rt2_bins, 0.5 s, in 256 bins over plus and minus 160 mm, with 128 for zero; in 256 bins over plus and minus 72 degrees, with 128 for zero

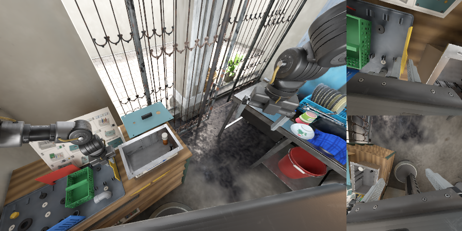R 359 -351 461, 0 0 -100, -58 -81 0, 110. L 435 305 115, 0 0 -100, 38 -92 0, 17. Base. Camera 128 -12 800, 66 -10 -74, -15 -99 0

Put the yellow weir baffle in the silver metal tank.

0 128 128 128 128 128 128 0 128 128 126 128 128 128 254 128 128 128
